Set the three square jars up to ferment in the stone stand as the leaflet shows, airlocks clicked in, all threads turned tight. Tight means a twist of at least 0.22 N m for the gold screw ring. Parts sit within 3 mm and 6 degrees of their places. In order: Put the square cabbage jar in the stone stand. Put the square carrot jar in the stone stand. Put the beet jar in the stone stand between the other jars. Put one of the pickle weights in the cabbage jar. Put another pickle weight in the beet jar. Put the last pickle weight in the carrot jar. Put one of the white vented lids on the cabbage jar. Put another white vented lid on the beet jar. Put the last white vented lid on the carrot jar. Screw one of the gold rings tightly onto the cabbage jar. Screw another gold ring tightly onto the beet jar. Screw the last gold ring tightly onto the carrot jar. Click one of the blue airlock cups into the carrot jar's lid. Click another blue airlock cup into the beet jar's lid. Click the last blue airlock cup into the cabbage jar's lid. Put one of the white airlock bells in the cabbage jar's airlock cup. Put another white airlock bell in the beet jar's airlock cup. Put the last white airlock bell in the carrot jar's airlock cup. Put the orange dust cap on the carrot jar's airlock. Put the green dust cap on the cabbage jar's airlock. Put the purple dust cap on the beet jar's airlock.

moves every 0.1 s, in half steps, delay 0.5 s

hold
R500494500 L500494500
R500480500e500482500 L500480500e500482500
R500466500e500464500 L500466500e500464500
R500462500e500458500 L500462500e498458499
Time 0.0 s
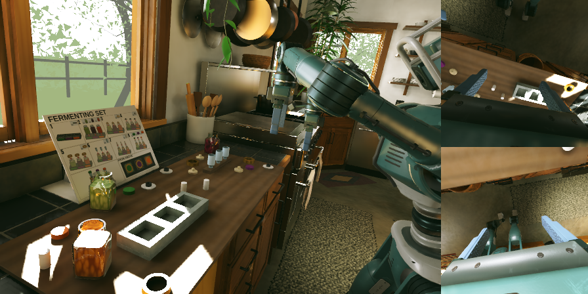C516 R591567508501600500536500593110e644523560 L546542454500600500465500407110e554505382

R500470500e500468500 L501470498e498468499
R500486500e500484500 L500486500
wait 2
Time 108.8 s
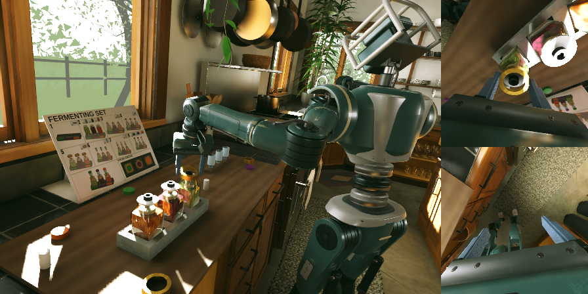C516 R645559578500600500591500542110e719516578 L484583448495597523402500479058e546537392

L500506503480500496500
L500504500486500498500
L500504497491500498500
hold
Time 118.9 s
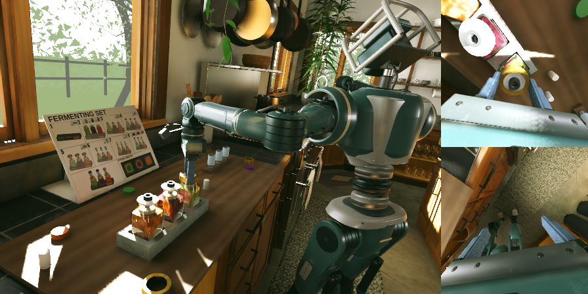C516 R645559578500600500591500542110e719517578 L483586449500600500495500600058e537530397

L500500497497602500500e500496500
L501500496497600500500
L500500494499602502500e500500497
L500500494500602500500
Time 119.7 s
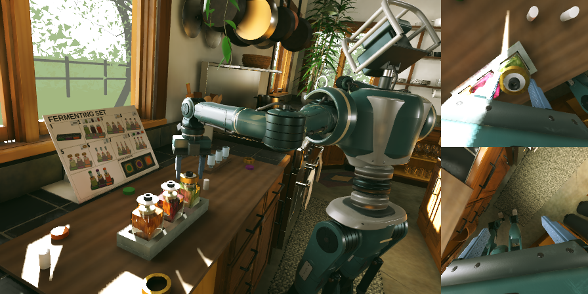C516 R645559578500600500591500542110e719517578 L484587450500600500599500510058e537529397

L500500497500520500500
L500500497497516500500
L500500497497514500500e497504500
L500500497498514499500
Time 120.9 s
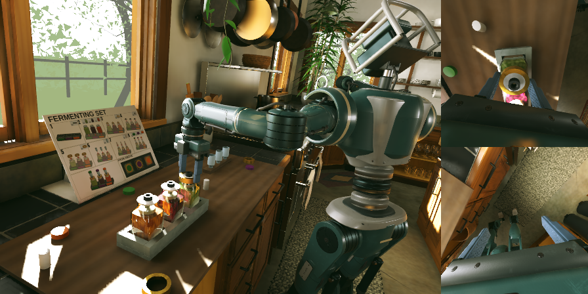C516 R645559578500600500591500542110e719518578 L484587450500600500571500430058e537529397

L498500499498514499500
L498500499498516499500
L500500497497518500500e498504499
L500500497499518502500
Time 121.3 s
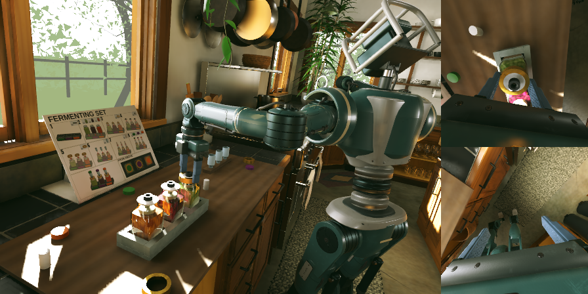C516 R645559578500600500591500542110e719517578 L484587449500600500563500423058e537529397

L500500497500518500500
L500500497498518499500
L498500499498518499500
L497500497497516500500
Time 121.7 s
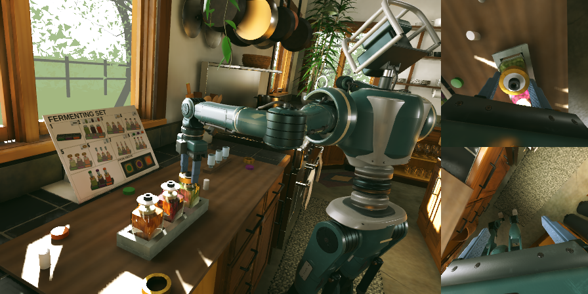C516 R645559578500600500591500542110e719517578 L484587450500600500554500416058e537529397

L500500500500496500500
hold
hold
hold
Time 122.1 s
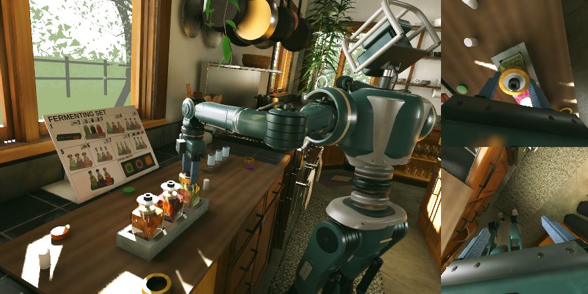C516 R645559578500600500591500543110e719517578 L484587449500600500543500410058e537529397

hold
L500500497498500499514
hold
hold
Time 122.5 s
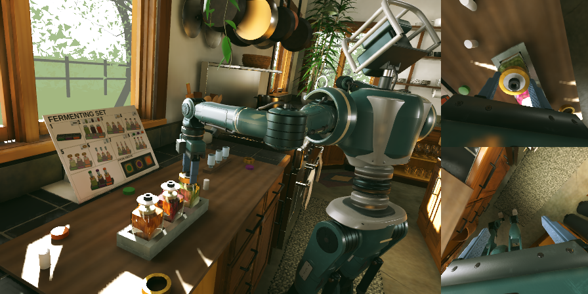C516 R645559578500600500591500542110e719517578 L484587450500600501543501410058e537529397

hold
L500490503
L503460505500498500500
L510442522498494499500
L529460562498486499500e473500519
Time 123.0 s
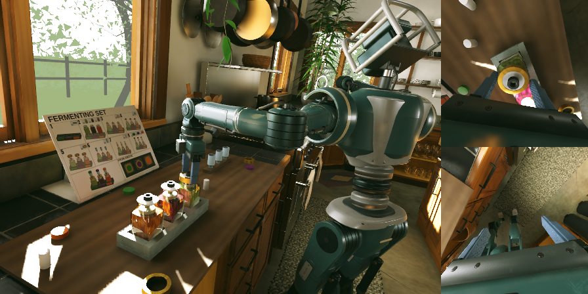C516 R645559578500600500591500542110e719517578 L484587449500600500543500410072e537529397

L546488600500478500500e457502534
L554508615500470500500e448504542
L555520614500466500510
L554524612500464500500
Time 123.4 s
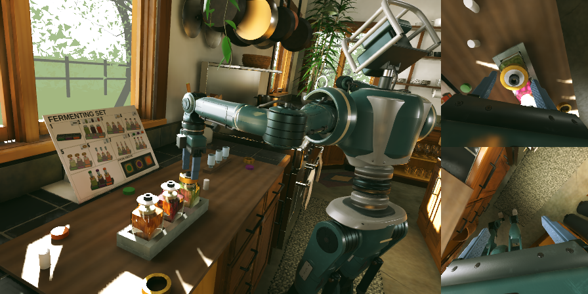C516 R645559577500600500591500542110e719517578 L485580451500600500545500411072e536528398

L555526614500460500500
L552524614500460500500
L554524615501458498500
L555524614501456498500
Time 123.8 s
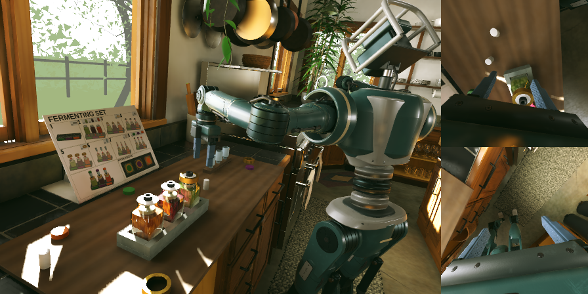C516 R645559578500600500591500542110e719517578 L495580474500600499562499422075e525528407

L554524612502456501500
L552524614502456501500
L552524614500456500500
L554524612500456500500e487512629
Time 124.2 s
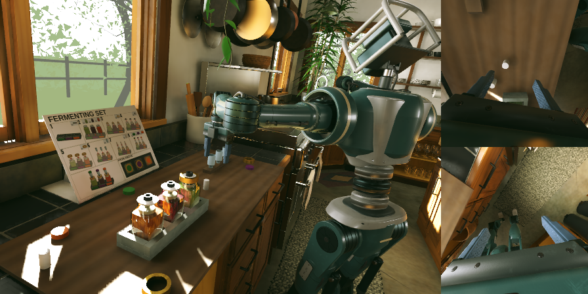C516 R645559578500600500591500542110e719517578 L507585499500600499582499443082e511529426

L554522612502456501500e498508625
L552522614502456501500
L552524614502458501500
L554524612502460501500
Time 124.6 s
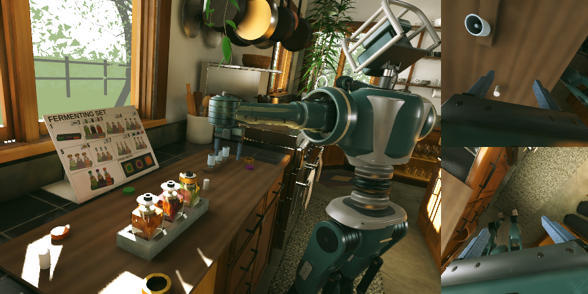C516 R645559578500600500591500542110e719517578 L518591524500600499596499473082e503532452

L554524612502462501500
L552524614503462500500
L551524613503466500500
L549526606502470501500
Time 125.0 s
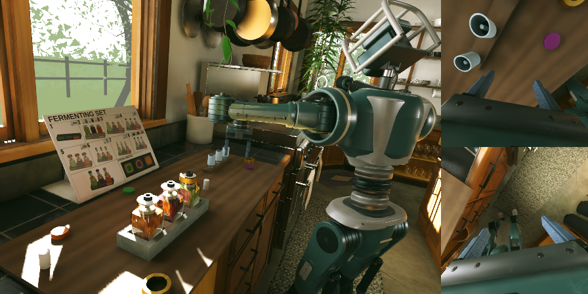C516 R645559578500600500591500542110e719517578 L529596549500600499600500505082e505535479

L544528593502476501500
L531532569502484501500
L517528544502490501500
L506516521
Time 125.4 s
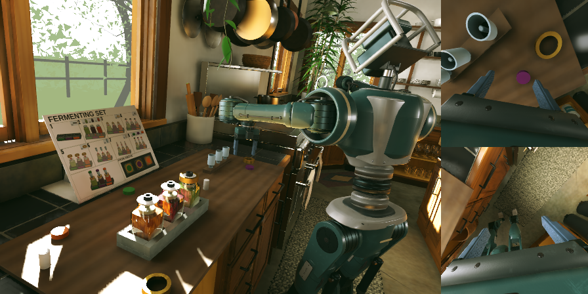C516 R645559578500600500591500542110e719517578 L541601574501600499595500533082e516539504

hold
hold
hold
hold
